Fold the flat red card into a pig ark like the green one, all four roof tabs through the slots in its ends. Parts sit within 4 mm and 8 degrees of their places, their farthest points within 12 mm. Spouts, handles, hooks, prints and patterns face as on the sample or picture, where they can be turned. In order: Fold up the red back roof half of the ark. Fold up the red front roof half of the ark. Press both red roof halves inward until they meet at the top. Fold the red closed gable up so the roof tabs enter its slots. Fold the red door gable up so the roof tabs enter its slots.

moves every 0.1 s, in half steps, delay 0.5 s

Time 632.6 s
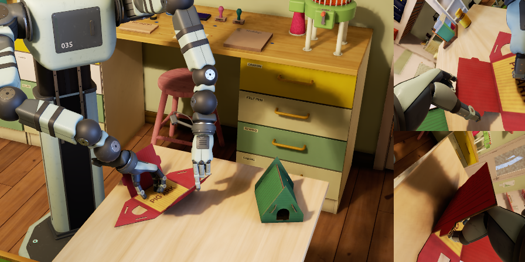C531 R467758600524595479573497569030t513518604i518561605m503561605r490562602e378692606 L499740594500600499505501600055t513507604i512414605m505463562r492466555e485638658

Rt500497501 L476502524500530500500i501501501
L478502520500528500500
L479506518496526503500
Rt501496500 L482512517494522503500i500499500
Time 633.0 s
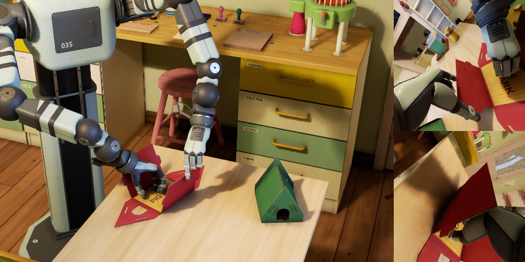C531 R467758600523595479572497569030t512518604i518562605m503561605r490562602e378692606 L495736599500600499527501596055t513507604i513415605m505463562r492466555e486634660

L483516518494514503500
L481516519495506504500i500497499
Ri501502500 L480514517496502503500i500498499
R496506500 L482512513i499498499
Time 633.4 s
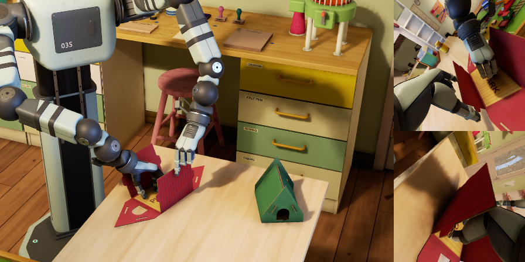C531 R467758600524595479572497569030t512518605i517562605m503561605r490562602e378692606 L490737604500600498547502588054t513507604i514417606m505463562r492466555e486634660

L486508509
R496508500 L493504505
hold
Rt501497501
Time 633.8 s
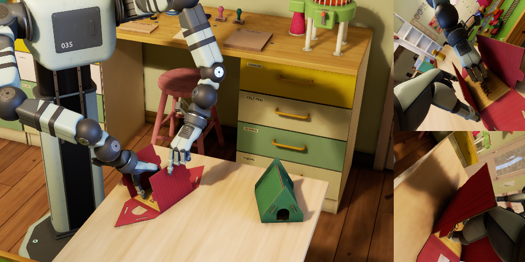C531 R467758600524595479572497569032t512517604i518561605m503561605r490562602e378692606 L486740607496600494554507584055t513507604i513415605m505463562r492466555e489637660

Ri500502501
Li501500500
Li501501500
L498500499i501502500
